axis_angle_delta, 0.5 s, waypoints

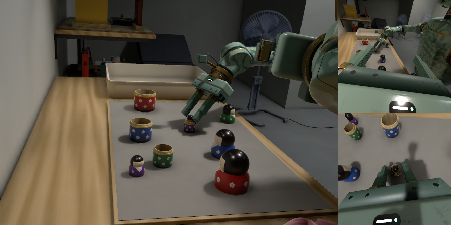R 577 -130 62, 47 48 -74, 73 -69 1, 40. L 378 268 299, 6 -99 -13, -99 -5 -9, 110. Camera 464 762 367, 19 -93 -32, -97 -22 7

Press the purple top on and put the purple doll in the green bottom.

right position: 0.2 1.2 1.7; gripper: 4.3
left position: 0.0 0.0 0.0
